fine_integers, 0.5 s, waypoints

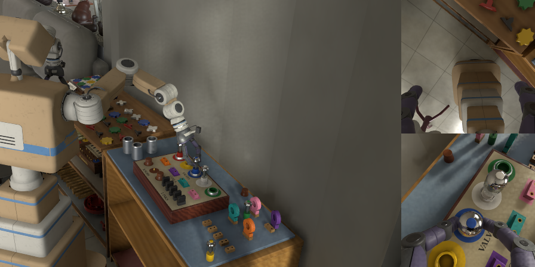R 228 -656 132, -17 -50 -85, -95 31 1, 26, tips 0 -18 145, 0 24 146. L 404 70 255, 0 0 -100, 0 -100 0, 126, tips 0 75 146, 0 -74 147. Base. Camera -1322 -980 1079, 87 18 -46, 23 -97 6
22846,-65631,13197,15589,-21464,4367,2561,0,-1829,14492,0,2392,14571,40383,6977,25495,-31402,1,15,12610,0,7455,14602,0,-7402,14657,0,0,0

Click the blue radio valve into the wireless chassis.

22869,-65600,16519,15606,-21465,4375,5521,0,-3417,14588,0,3848,14589,40388,6962,25459,-31395,0,29,12610,0,7455,14602,0,-7402,14657,-4,-6,-3
